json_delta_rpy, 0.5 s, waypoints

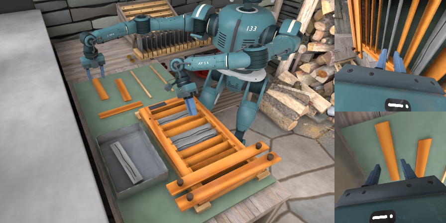R 522 -581 884, 0 0 -100, -87 48 0, 56. L 521 -9 901, 32 55 -77, -39 -66 -64, 20. Base. Camera 1198 294 1544, -64 -41 -66, -54 84 0

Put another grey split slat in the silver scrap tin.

{"right": {"position": {"x": -3.0, "y": -6.5, "z": -63.6}, "rotation": {"roll": 0.2, "pitch": -0.2, "yaw": -0.2}}, "left": {"position": {"x": 21.7, "y": 36.2, "z": -54.4}, "rotation": {"roll": 0.0, "pitch": 0.0, "yaw": 0.5}}, "base": {"forward": -0.2, "left": -0.2, "turn_left": 0.0}}
